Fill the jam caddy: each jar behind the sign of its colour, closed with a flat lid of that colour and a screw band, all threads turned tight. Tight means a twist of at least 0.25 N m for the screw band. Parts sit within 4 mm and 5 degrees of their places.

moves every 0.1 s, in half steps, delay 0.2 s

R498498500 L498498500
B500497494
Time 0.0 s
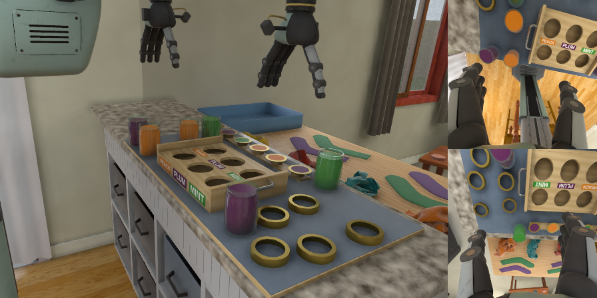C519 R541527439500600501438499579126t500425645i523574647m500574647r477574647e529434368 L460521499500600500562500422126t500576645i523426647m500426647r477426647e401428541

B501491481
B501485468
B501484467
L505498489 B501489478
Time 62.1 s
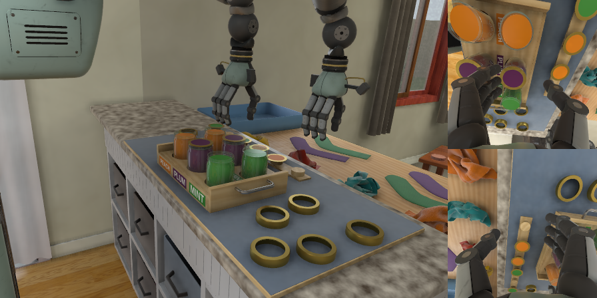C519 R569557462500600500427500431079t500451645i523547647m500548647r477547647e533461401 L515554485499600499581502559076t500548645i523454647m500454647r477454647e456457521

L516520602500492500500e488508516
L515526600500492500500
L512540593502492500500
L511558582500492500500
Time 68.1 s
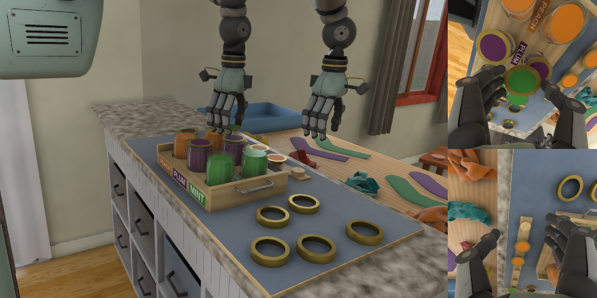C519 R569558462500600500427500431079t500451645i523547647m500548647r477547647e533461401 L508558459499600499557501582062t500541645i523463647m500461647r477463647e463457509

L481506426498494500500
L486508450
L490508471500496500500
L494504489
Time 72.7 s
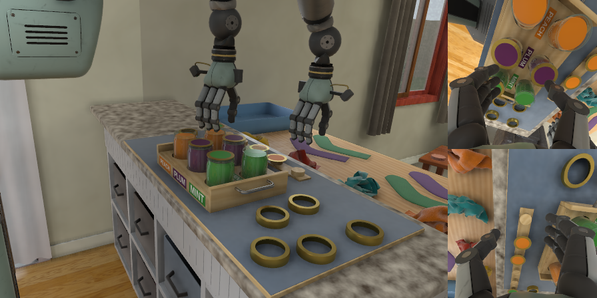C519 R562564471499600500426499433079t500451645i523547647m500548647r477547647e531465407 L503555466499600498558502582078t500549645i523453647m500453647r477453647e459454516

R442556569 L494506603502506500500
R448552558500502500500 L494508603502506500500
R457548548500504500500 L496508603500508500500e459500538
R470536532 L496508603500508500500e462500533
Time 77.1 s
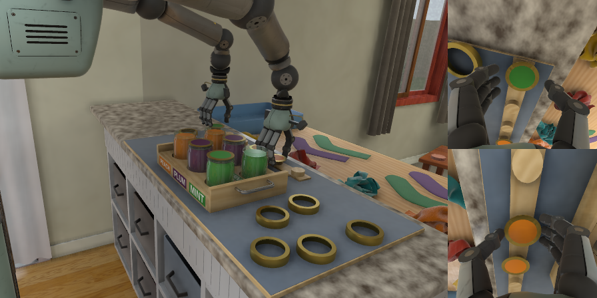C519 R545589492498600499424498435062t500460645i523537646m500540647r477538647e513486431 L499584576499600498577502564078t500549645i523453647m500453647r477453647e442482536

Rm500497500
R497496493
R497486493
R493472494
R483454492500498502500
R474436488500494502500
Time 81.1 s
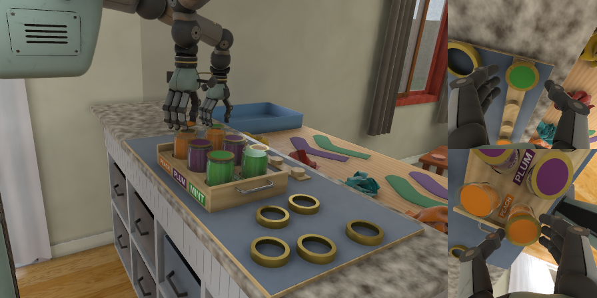C519 R477561481499600498457498410062t500461645i523536646m500540647r477537647e517460427 L499584576499600498577502564078t500549645i523453647m500453647r477453647e443483536

R498522498 L498510498502500498500t500490500i500510500m500511500r500510500
R501516496 Lt500496500i500505500m500504500r500505500
R499508496 L495498495t500500499i500500499m500500499r500500499
R499502496 Lt500497500i500501500m500501500r500501500
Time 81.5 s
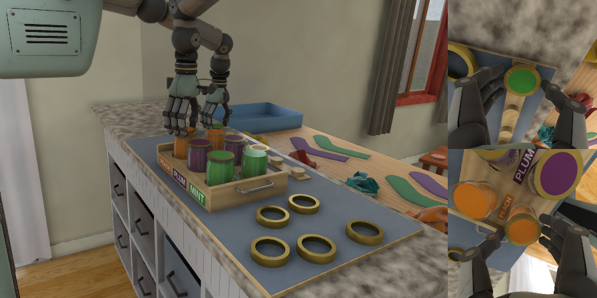C519 R477566481499600498457498410062t500461645i523536646m500540647r477537647e516463428 L499588576499600499577501564060t500540645i523463647m500461647r477463647e443485536

Lm500502500
Li500502500m500504500r500503500
Lt500498500m500502500r500502500
Lt500498500i500502500
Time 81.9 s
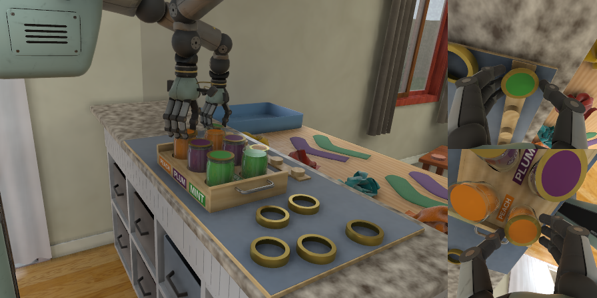C519 R477567481499600498457498410062t500461645i523536646m500540647r477537647e516464428 L499588576499600499577501564056t500537645i523464647m500463647r477464647e443485536

Lm500501499r500501500
L497496493t500498499i500502500r500501500
L498496489m500501500
Lt500499500
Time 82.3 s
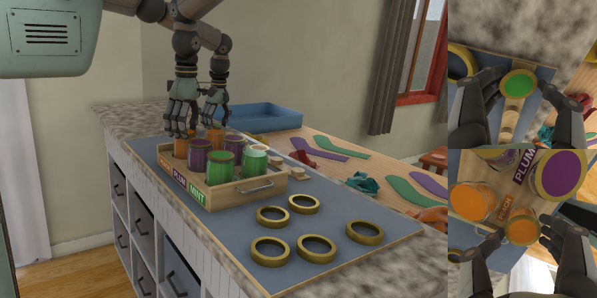C519 R477567481499600498457498410062t500461645i523536646m500540647r477537647e516464428 L499588576499600499577501564052t500536645i523466646m500465646r477466646e443485536

hold
hold
R498500498m500499500 L497484495t500501500
R498502498t500501500m500499500 L498470489
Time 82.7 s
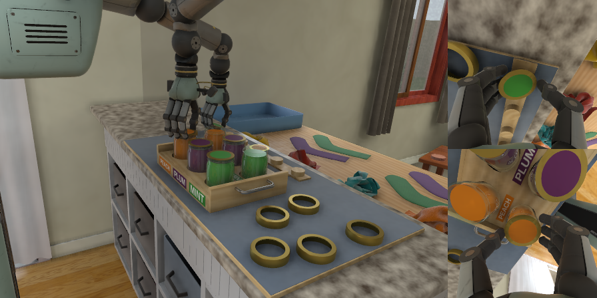C519 R477567481499600498457498410062t500460645i523536646m500540647r477537647e516464428 L499588575499600499577501564051t500534645i523467646m500465647r477466646e442484536

Rt500499500i500501500m500501500r500501500 L501450476500496500500
R499498496 L505440458500492500500t500501500i500499500
R499488496t500498500i500502500m500501500r500502500 L510442437500488500500
R499486496t500498500i500502500m500502500r500502500e498490500 L507466448
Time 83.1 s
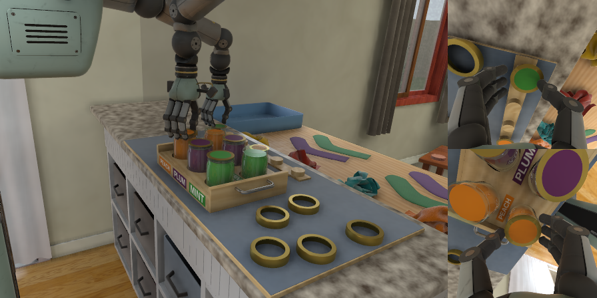C519 R477567481499600498456498410063t500460645i523537646m500541647r477537647e516464428 L500581572499600499576501565052t500535645i523467646m500466647r477466646e438477539

Rt500495500i500506500m500505500r500506500e498490500 L501488478
Rt500492500i500509500m500508500r500509500
Rt500490500i500512500m500510500r500511500
Rt500492500m500507500
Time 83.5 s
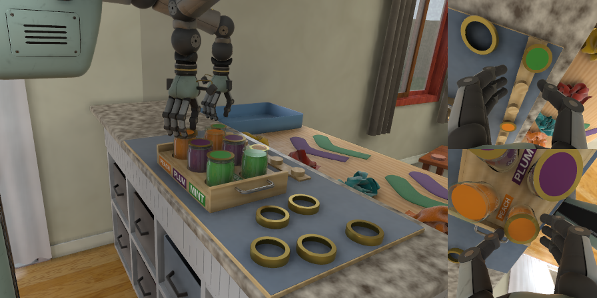C519 R477566481499600498457498410067t500458645i523539646m500543647r477540647e516462427 L501575564499600499573501569052t500535645i523466646m500466647r477466646e436474541

Rm500503500
Lt500501500i500499500m500499500r500499500
R501488494 L498498500500502500500t500505500i500495500m500496500r500495500
R503476495 L498502508500506500500t500508500i500492500m500492500r500492500
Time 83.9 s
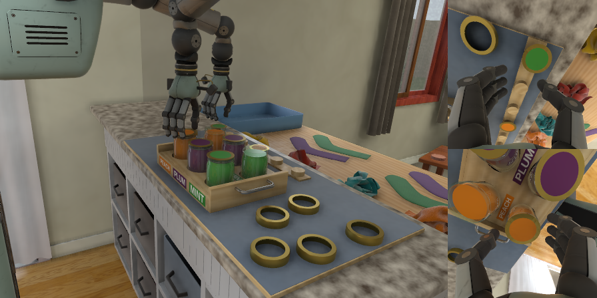C519 R477566481499600498457498410085t500449645i523550646m500551647r477550647e516462427 L501575565499600499573502569052t500535645i523466646m500466647r477466646e437474541

R513458487 L499508514500508500500t500511500i500490500m500490500r500489500
R528444473500498500500 L499512516500508500500t500510500i500490500m500490500r500490500
R551450454500494500500 L500516518502510500500
R569470437500494500500 L499518522502510500500
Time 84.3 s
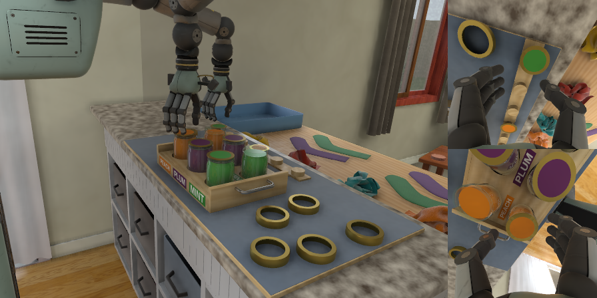C519 R479559479499600498457498410086t500448645i523551646m500551647r477550647e519457423 L501577568499600498576502565068t500543645i523457647m500457647r477457647e439476539

R579490429500494500500 L499518522500510500500i500499500
R583504430500494500500 L500516518500510500500
R581510430500494500500 L497516514500510500500t500501500
R579510431500494500500e533498417 L496514509500508500500
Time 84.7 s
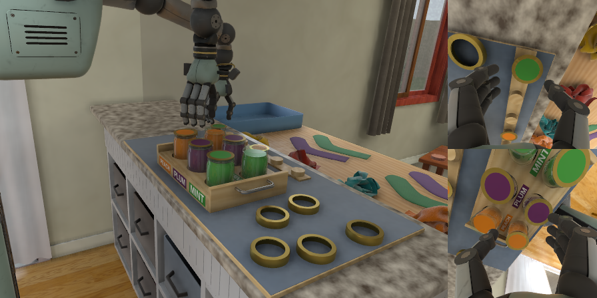C519 R495554467499600499461499408086t500448645i523551646m500551647r477550647e529453405 L501581573499600499580502560078t500548645i523453647m500453647r477453647e443480536

R581510430500492500500e527496416 L497512505
R583508428500492500500e522500417 L496512499
R581508430500494500500e518502420 L497512495
R581510430500494500500 L497510495
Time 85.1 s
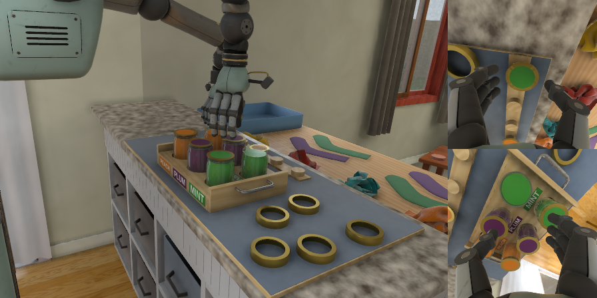C519 R511556454499600499465499406086t500448645i523551646m500551647r477550647e534453391 L501584575498600499583502556078t500549645i523453647m500453647r477453647e445483534

R583510430500494498500 L497510495
R583510430500494498500 L497508497
R580520434500494500500 L495504497
R575532437500494500500
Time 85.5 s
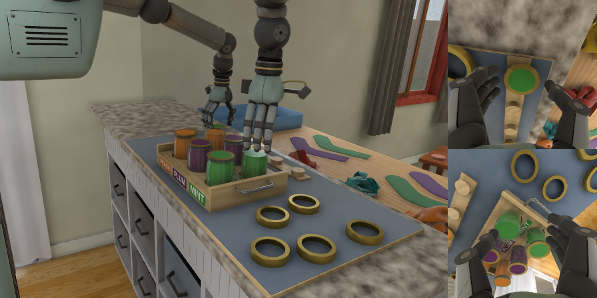C519 R532559437499600499470499404086t500448645i523551646m500551647r477550647e538454369 L502587575498600499583502556078t500549645i523453647m500453647r477452647e446486532

R575540437500494498500
R575542439502494498500
R573544438502492500500e502538464
R573544438500492498500e501536467
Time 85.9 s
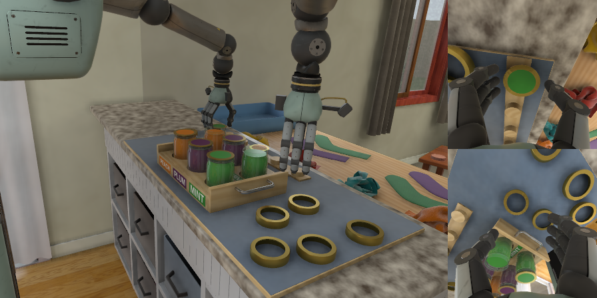C519 R547565425499600500474499403086t500448645i523551646m500551647r477550647e538458360 L502587575498600499583502556078t500549645i523453647m500453647r477452647e446486532

R573544436500494498500e500544471
R573542438500494498500e500542480
R567542445500494498500
R555538455500494498500
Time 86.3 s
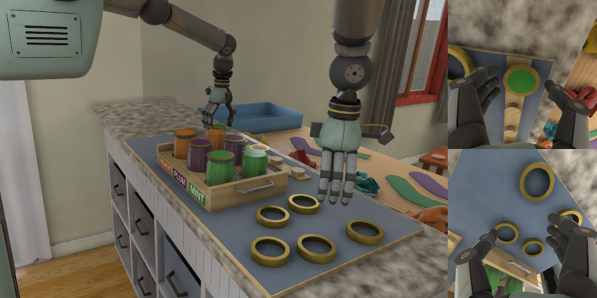C519 R564575411499600500480500402086t500448645i523551646m500551647r477550647e538466351 L502587575498600499583502556078t500549645i523453647m500453647r477452647e446486532

R536532469500494500500
R518522485500496498500
R506512493500498498500
hold
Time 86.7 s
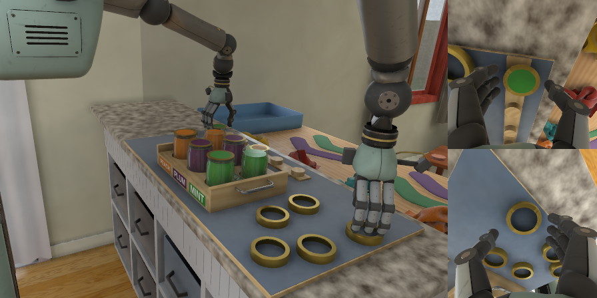C519 R576584401499600500484500401086t500448645i523551646m500551647r477550647e538472350 L502587575498600499583502556078t500549645i523453647m500453647r477452647e446486532

hold
hold
hold
R498498502
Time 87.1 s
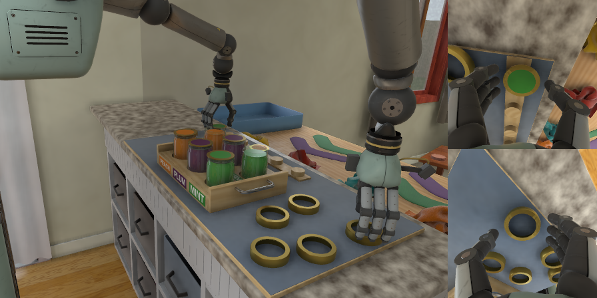C519 R577586400500600501485501401086t500448645i523551646m500551647r477550647e538473350 L502587575498600499583502556078t500549645i523453647m500453647r477452647e446486532

R495498503 L492500498
R495498503 L492500500
hold
hold
hold
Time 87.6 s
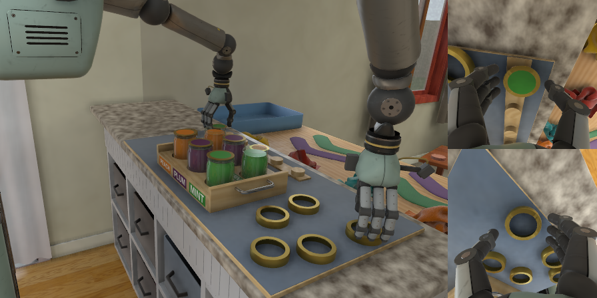C519 R577586401500600501485501401086t500448645i523551646m500551647r477550647e538473350 L501588575498600499583502556078t500549645i523453647m500453647r477452647e446486533

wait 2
L495498495500502498500t500497500i500504500m500503500r500504500
L495498493t500493500i500507500m500507500r500507500
L495498495t500490500i500510500m500510500r500510500
Lt500490500i500505500m500510500r500505500
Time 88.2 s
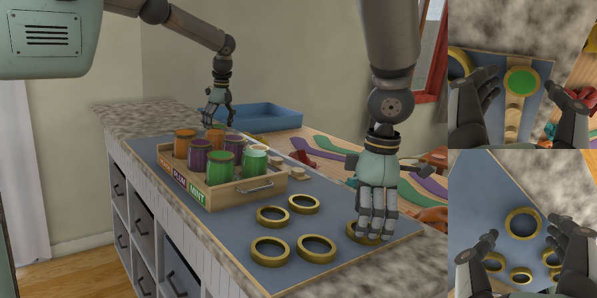C519 R577586401500600501485501401086t500448645i523551646m500551647r477550647e538473350 L501588575499600499583502555076t500548645i523454647m500454647r477454647e446486533

Lt500496500i500505500m500505500r500505500
Lt500501500i500501500m500501500r500501500
Lt500499500
hold
Lt500497500i500501500m500502500r500501500
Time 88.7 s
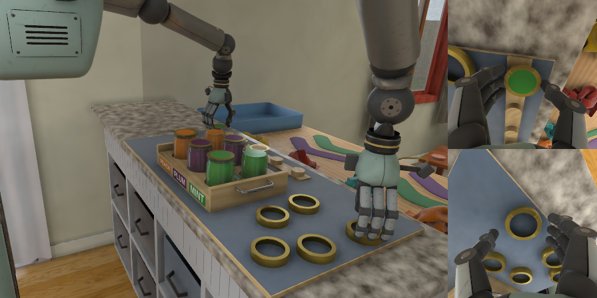C519 R577586401500600501485501401086t500448645i523551646m500551647r477550647e538473350 L501588575499600499583501555062t500541645i523462647m500461647r477462647e445486534

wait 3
L495488497
L496472491500498500500
L499454477502494500500m500503500
L503442460502492500500
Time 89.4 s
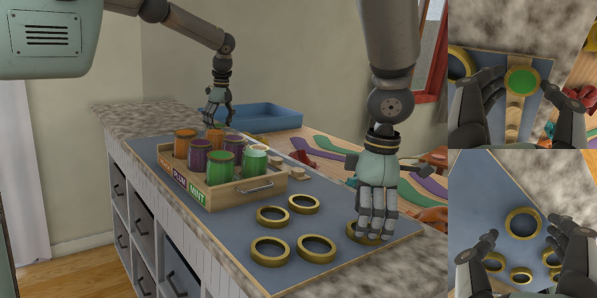C519 R577586401500600501485501401086t500448645i523551646m500551647r477550647e538473350 L501585574499600499583501556061t500540645i523463647m500461647r477463647e444483535

L508442436500486500500
L513450415500482500500
L515460403500482500500
R498498500 L516466401498480500500
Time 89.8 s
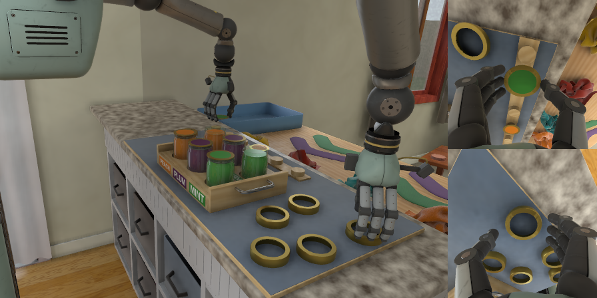C519 R577586401500600501485501401086t500448645i523551646m500551647r477550647e538473350 L503575564499600500578501562061t500540645i523463647m500461647r477463647e439476539

L515468403498480500500
L515468405500482500500e515478489
L516468401500482500500e522470482
L514468401500480500500e530466474
